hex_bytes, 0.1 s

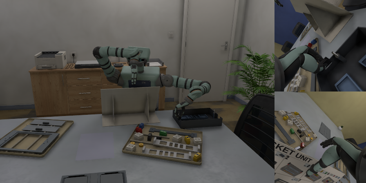R -17 431 1542, 0 100 0, -12 0 -99, 81, tips 13 -10 103, 18 89 104, 3 90 105. L 294 665 1476, -3 100 -7, 99 4 10, 7, tips 12 -29 104, 17 -49 105, 4 -49 105. Base. Camera 742, 0 31 95, 100 0 0

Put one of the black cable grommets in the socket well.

8008008008008008000008008008008008008008008008007F880581E8088467FCFFF800800800800800800800800800800800800
